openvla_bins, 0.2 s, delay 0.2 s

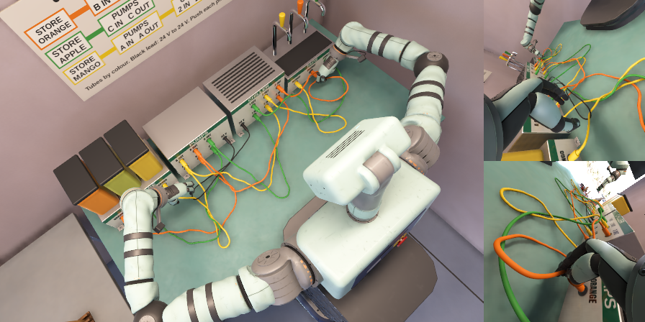R 316 -313 1255, 3 32 95, -78 60 -18, 0, tips -3 43 98, 16 28 98, 6 38 101. L -185 114 1018, 4 30 95, -77 62 -16, 39, tips 12 -13 104, 18 -65 105, 4 -65 105. Base. Camera 1104, -10 -39 -92

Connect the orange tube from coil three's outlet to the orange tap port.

125 125 129 128 128 128 55 127 104 136 129 144 132 128 138 130 128 128 128 128 128 128 124 128 128 128 128 128 128 128 128 128 128 128 128
